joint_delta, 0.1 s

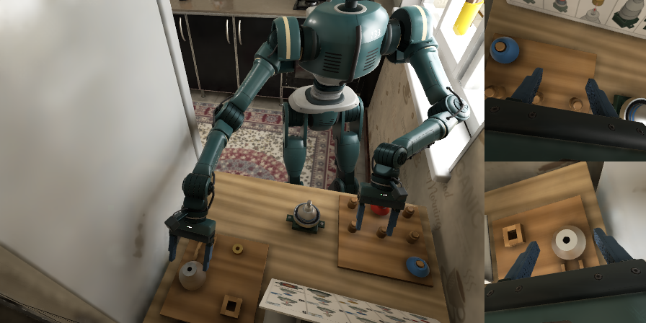R joints 52 40 -22 46 -143 58 7, 660 -557 100, 58 -22 -79, -35 -94 0, 88. L joints 67 7 -75 72 -140 69 45, 612 -40 102, 54 -18 -82, -33 -94 -2, 70. Torso joints 436. Base. Camera 987 -394 820, -68 0 -73, 6 100 -6

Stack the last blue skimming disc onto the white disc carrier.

L502501507454469507556500 B500500500
